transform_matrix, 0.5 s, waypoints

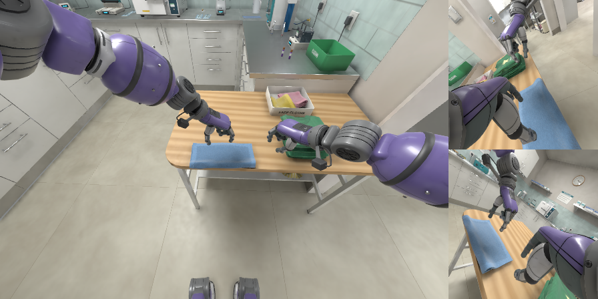R 492 -173 921, 25 18 -95, 77 56 31, 16, tips 15 25 124, 15 68 126, 6 44 74, -10 40 66. L 534 15 891, 0 0 -100, -15 99 0, 45, tips 15 -6 125, 15 -88 126, 6 -44 74, -10 -40 66. Base. Head 0 52. Camera 160 0 1312, 62 0 -78, 0 -100 0
right matrix: -0.583 0.772 0.254 0.492 0.812 0.555 0.179 -0.173 -0.003 0.310 -0.951 0.921; gripper: 0.016; thumb: 0.015 0.025 0.124; index: 0.015 0.068 0.126; middle: 0.006 0.044 0.074; ring: -0.010 0.040 0.066
left matrix: -0.989 -0.145 0.002 0.534 -0.145 0.989 0.003 0.015 -0.002 0.002 -1.000 0.891; gripper: 0.045; thumb: 0.015 -0.006 0.125; index: 0.015 -0.088 0.126; middle: 0.006 -0.044 0.074; ring: -0.010 -0.040 0.066
base: 0.000 0.000 0.000
head: -0.002 0.902

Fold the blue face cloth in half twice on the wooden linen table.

right matrix: -0.583 0.772 0.254 0.492 0.812 0.555 0.179 -0.173 -0.003 0.311 -0.950 0.921; gripper: 0.017; ring: -0.010 0.041 0.066
left matrix: -1.000 0.006 -0.002 0.532 0.006 1.000 0.005 0.005 0.002 0.005 -1.000 0.821; index: 0.015 -0.088 0.125; ring: -0.010 -0.041 0.065
